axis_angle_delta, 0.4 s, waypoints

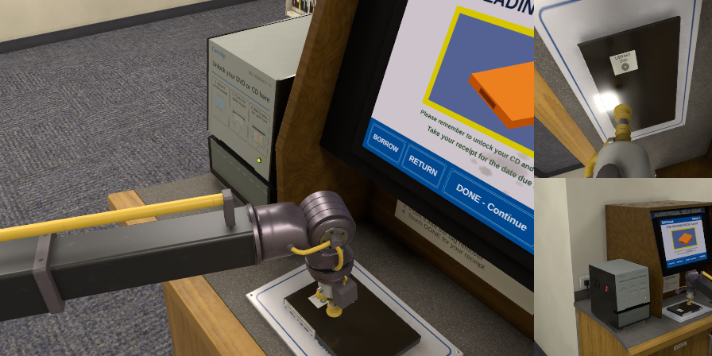R 405 -854 59, 6 -13 -99, 70 -70 13, 40. Camera -150 -844 711, 80 14 -59, 18 -98 0

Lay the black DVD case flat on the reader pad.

position: -1.5 3.6 7.3; rotation: -0.93 -0.38 0.00 25.1
